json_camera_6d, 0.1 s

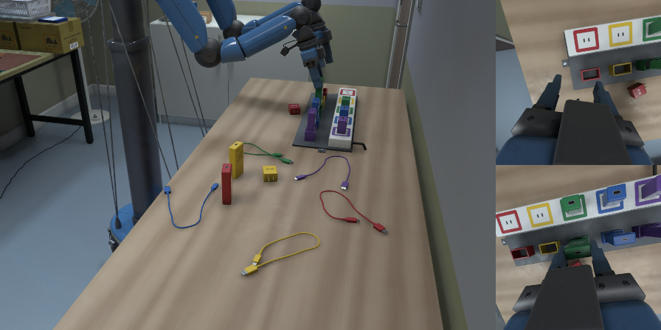R 245 -287 1568, 33 87 37, -25 46 -85, 45. L 300 -399 1766, 28 92 28, -55 39 -74, 63. Base. Camera 1478, 0 -88 -48
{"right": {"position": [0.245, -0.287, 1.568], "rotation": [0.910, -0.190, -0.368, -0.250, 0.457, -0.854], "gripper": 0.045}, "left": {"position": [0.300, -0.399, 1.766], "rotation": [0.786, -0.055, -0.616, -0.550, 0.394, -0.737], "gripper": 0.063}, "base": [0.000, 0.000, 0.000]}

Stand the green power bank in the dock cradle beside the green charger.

{"right": {"position": [0.245, -0.285, 1.568], "rotation": [0.912, -0.193, -0.360, -0.241, 0.458, -0.856], "gripper": 0.035}, "left": {"position": [0.299, -0.400, 1.766], "rotation": [0.786, -0.056, -0.616, -0.550, 0.394, -0.737], "gripper": 0.063}, "base": [0.000, 0.000, 0.000]}
